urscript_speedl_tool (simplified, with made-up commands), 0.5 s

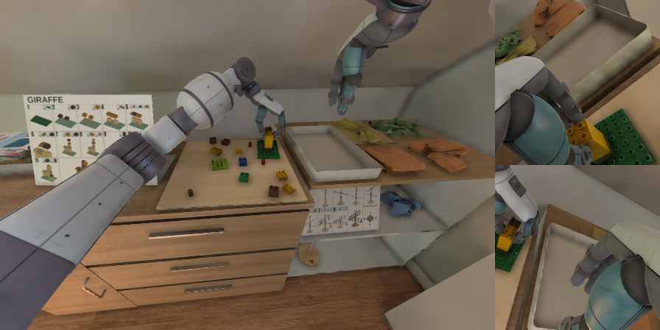R 229 116 422, 0 100 0, 21 0 98, 44, tips 21 26 154, 30 90 155, 5 90 154. L 93 307 642, 1 100 1, -100 1 5, 25, tips 21 -34 152, 29 -80 154, 6 -80 154. Base. Camera 1249, 0 59 81, 100 0 0

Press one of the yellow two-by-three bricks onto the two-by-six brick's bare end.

right: speedl(in_tool([0.000, 0.000, 0.000, 0.00, 0.00, 0.00]), a=5)
right: rq_move(161)
right: set_thumb([0.000, 0.000, 0.000])
right: set_index([0.000, 0.000, 0.000])
right: set_middle([0.000, 0.000, 0.000])
left: speedl(in_tool([0.000, 0.000, -0.025, 0.01, -0.02, 0.00]), a=5)
left: rq_move(233)
left: set_thumb([0.000, 0.000, 0.000])
left: set_index([0.000, 0.000, 0.000])
left: set_middle([0.000, 0.000, 0.000])
set_base([0.000, 0.000, 0.000])
